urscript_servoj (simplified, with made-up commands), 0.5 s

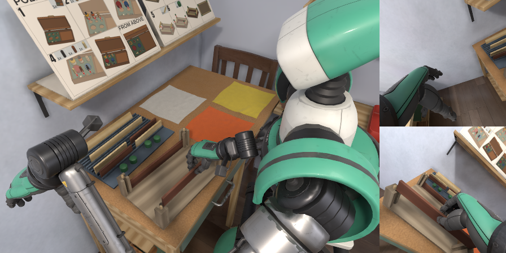R joints 13 12 -65 137 -38 -111 59, 312 -2 931, 21 -2 -98, 95 -21 21, 2, tips 16 40 125, 21 58 127, 4 56 126, -13 62 121, -28 63 109. L joints 48 41 -6 108 43 -106 17, 522 322 1111, 0 0 -100, -100 0 0, 96, tips 15 12 123, 21 -106 124, 4 -106 125, -13 -107 122, -28 -104 102. Torso joints 285. Base. Camera 146 525 1585, 25 -72 -65, -94 -33 0
right: servoj([0.2334, 0.2097, -1.1391, 2.3835, -0.6614, -1.9425, 1.0385])
right: rq_move(249)
right: set_thumb([0.016, 0.040, 0.125])
right: set_index([0.021, 0.058, 0.127])
right: set_middle([0.004, 0.056, 0.126])
right: set_ring([-0.013, 0.062, 0.121])
right: set_little([-0.028, 0.063, 0.109])
left: servoj([0.8332, 0.7115, -0.0995, 1.8906, 0.7505, -1.8455, 0.2895])
left: rq_move(0)
left: set_thumb([0.015, 0.012, 0.123])
left: set_index([0.021, -0.106, 0.124])
left: set_middle([0.004, -0.106, 0.125])
left: set_ring([-0.013, -0.107, 0.122])
left: set_little([-0.028, -0.104, 0.102])
set_torso([0.285])
set_base([0.000, 0.000, 0.0000])

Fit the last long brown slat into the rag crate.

right: servoj([0.2057, 0.2199, -1.1356, 2.3671, -0.6726, -1.9053, 1.0518])
right: rq_move(255)
right: set_thumb([0.017, 0.061, 0.116])
right: set_index([0.020, 0.047, 0.124])
right: set_middle([0.005, 0.046, 0.121])
right: set_little([-0.028, 0.064, 0.109])
set_base([0.000, 0.000, 0.0003])
